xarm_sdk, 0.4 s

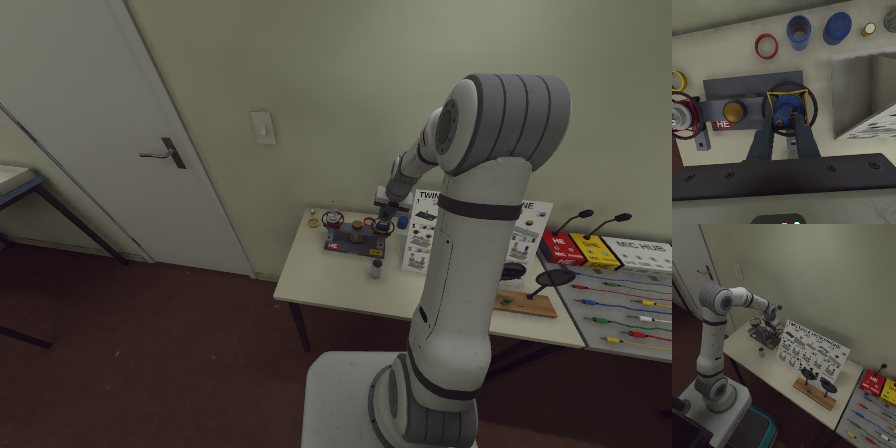R 581 -19 178, 22 7 -97, -19 -98 -12, 23. Base. Camera 3 151 739, 69 0 -72, 1 -100 0
arm.set_servo_cartesian([581.5, -19.3, 178.1, -173.3, -11.5, -12.1])
arm.set_gripper_position(179)
base.move(0.0, 0.0, 0.0)

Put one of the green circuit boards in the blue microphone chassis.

arm.set_servo_cartesian([583.4, -22.8, 176.2, -174.5, -11.5, -11.9])
arm.set_gripper_position(158)
